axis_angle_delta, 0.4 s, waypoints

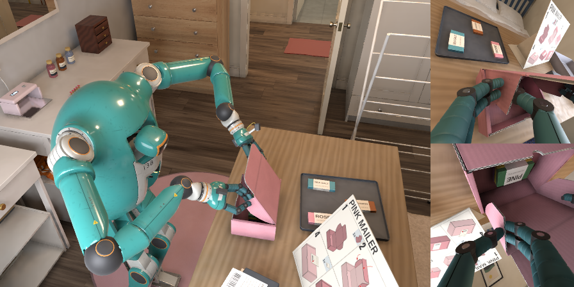R 509 -71 160, 77 43 -47, -25 88 40, 0, tips 0 -5 145, 12 10 147, -12 11 147. L 506 140 147, 70 -42 -57, -16 -88 45, 3, tips 0 13 146, 12 -5 146, -12 -9 147. Base. Camera 690 -886 1061, -26 74 -62, 95 31 -2

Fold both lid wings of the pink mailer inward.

right position: -1.0 0.0 -1.9; rotation: 0.33 -0.88 0.34 6.0; thumb: 0.0 0.7 -0.3; index: 0.0 -0.9 -0.4; middle: 0.0 -1.0 -0.4
left position: -0.9 0.2 -2.2; rotation: -0.56 -0.64 -0.53 4.6; gripper: 0.0; thumb: 0.0 -1.1 -0.5; index: 0.0 0.5 -0.1; middle: 0.0 0.9 -0.3
base: 0.0 0.0 0.0
